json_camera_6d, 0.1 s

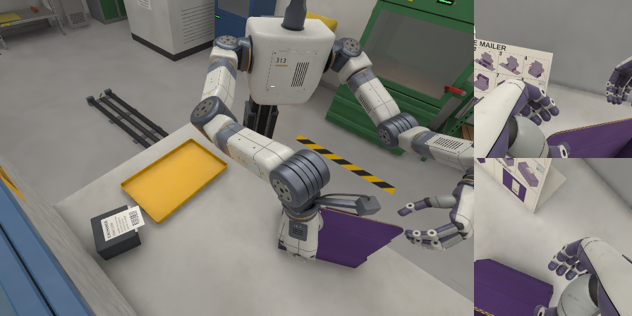R 172 166 531, 44 16 88, -22 97 -6, 52, tips 15 14 124, 21 80 125, 4 81 125, -13 81 122, -28 83 110. L 382 144 526, -77 34 54, 20 -68 71, 39, tips 15 -20 124, 21 -74 125, 4 -74 125, -13 -75 122, -27 -77 109. Base. Camera 1663, 8 -66 -74
{"right": {"position": [0.172, 0.166, 0.531], "rotation": [0.871, 0.169, -0.462, -0.222, 0.973, -0.063], "gripper": 0.052, "thumb": [0.015, 0.014, 0.124], "index": [0.021, 0.080, 0.125], "middle": [0.004, 0.081, 0.125], "ring": [-0.013, 0.081, 0.122], "little": [-0.028, 0.083, 0.110]}, "left": {"position": [0.382, 0.144, 0.526], "rotation": [-0.605, -0.652, -0.457, 0.197, -0.679, 0.708], "gripper": 0.039, "thumb": [0.015, -0.020, 0.124], "index": [0.021, -0.074, 0.125], "middle": [0.004, -0.074, 0.125], "ring": [-0.013, -0.075, 0.122], "little": [-0.027, -0.077, 0.109]}, "base": [0.000, 0.000, 0.000]}

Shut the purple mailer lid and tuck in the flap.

{"right": {"position": [0.188, 0.168, 0.531], "rotation": [0.867, 0.173, -0.467, -0.229, 0.971, -0.067], "gripper": 0.052, "thumb": [0.015, 0.013, 0.124], "index": [0.021, 0.080, 0.125], "middle": [0.004, 0.081, 0.125], "ring": [-0.013, 0.082, 0.122], "little": [-0.028, 0.083, 0.110]}, "left": {"position": [0.370, 0.142, 0.525], "rotation": [-0.620, -0.661, -0.424, 0.225, -0.666, 0.711], "gripper": 0.040, "thumb": [0.015, -0.020, 0.124], "index": [0.021, -0.074, 0.125], "middle": [0.004, -0.074, 0.126], "ring": [-0.013, -0.076, 0.122], "little": [-0.027, -0.077, 0.109]}, "base": [0.000, 0.000, 0.000]}
